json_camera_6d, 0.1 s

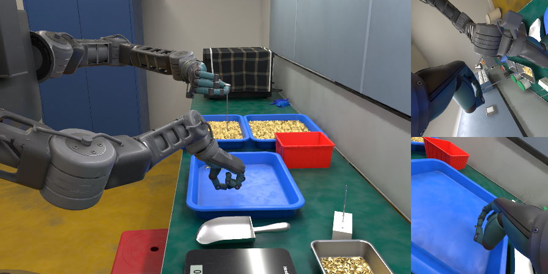R 62 146 976, 1 91 42, 99 -5 10, 0, tips 19 38 107, 22 52 108, 7 45 63, -10 43 56. L 59 -113 896, 89 27 -37, 44 -26 86, 0, tips 18 -39 106, 19 -51 107, 6 -45 64, -10 -43 57. Base. Camera 488, -2 -95 -31
{"right": {"position": [0.062, 0.146, 0.976], "rotation": [-0.115, -0.412, 0.904, 0.993, -0.054, 0.102], "gripper": 0.000, "thumb": [0.019, 0.038, 0.107], "index": [0.022, 0.052, 0.108], "middle": [0.007, 0.045, 0.063], "ring": [-0.010, 0.043, 0.056]}, "left": {"position": [0.059, -0.113, 0.896], "rotation": [-0.138, 0.926, 0.351, 0.438, -0.260, 0.860], "gripper": 0.000, "thumb": [0.018, -0.039, 0.106], "index": [0.019, -0.051, 0.107], "middle": [0.006, -0.045, 0.064], "ring": [-0.010, -0.043, 0.057]}, "base": [0.000, 0.000, 0.000]}

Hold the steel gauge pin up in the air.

{"right": {"position": [0.062, 0.165, 0.984], "rotation": [-0.114, -0.355, 0.928, 0.993, -0.054, 0.102], "gripper": 0.000, "thumb": [0.020, 0.045, 0.103], "index": [0.021, 0.046, 0.104], "middle": [0.007, 0.045, 0.062], "ring": [-0.010, 0.043, 0.056]}, "left": {"position": [0.060, -0.116, 0.898], "rotation": [-0.138, 0.927, 0.350, 0.438, -0.260, 0.860], "gripper": 0.000, "thumb": [0.018, -0.042, 0.104], "index": [0.020, -0.048, 0.106], "middle": [0.006, -0.045, 0.064], "ring": [-0.010, -0.043, 0.057]}, "base": [0.000, 0.000, 0.000]}
